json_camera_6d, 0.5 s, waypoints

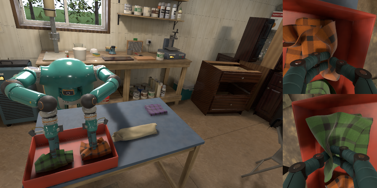R -392 274 702, 4 99 14, -44 -11 89, 0, tips 0 -7 143, 12 8 145, -12 9 145. L -239 265 783, 6 99 16, 43 12 -89, 0, tips 0 7 143, 12 -8 145, -12 -9 145. Base. Camera 689, 11 -88 -46
{"right": {"position": [-0.392, 0.274, 0.702], "rotation": [-0.899, 0.101, -0.426, -0.436, -0.111, 0.893], "gripper": 0.000, "thumb": [0.000, -0.007, 0.143], "index": [0.012, 0.008, 0.145], "middle": [-0.012, 0.009, 0.145]}, "left": {"position": [-0.239, 0.265, 0.783], "rotation": [0.899, -0.119, 0.421, 0.434, 0.118, -0.893], "gripper": 0.000, "thumb": [0.000, 0.007, 0.143], "index": [0.012, -0.008, 0.145], "middle": [-0.012, -0.009, 0.145]}, "base": [0.000, 0.000, 0.000]}

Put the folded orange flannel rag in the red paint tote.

{"right": {"position": [-0.387, 0.291, 0.697], "rotation": [-0.900, 0.106, -0.424, -0.432, -0.081, 0.898], "gripper": 0.000, "thumb": [0.000, 0.010, 0.134], "index": [0.012, -0.006, 0.139], "middle": [-0.012, -0.006, 0.138]}, "left": {"position": [-0.234, 0.281, 0.777], "rotation": [0.899, -0.118, 0.422, 0.433, 0.091, -0.897], "gripper": 0.000, "thumb": [0.000, -0.009, 0.134], "index": [0.012, 0.006, 0.139], "middle": [-0.012, 0.005, 0.139]}, "base": [0.000, 0.000, 0.000]}
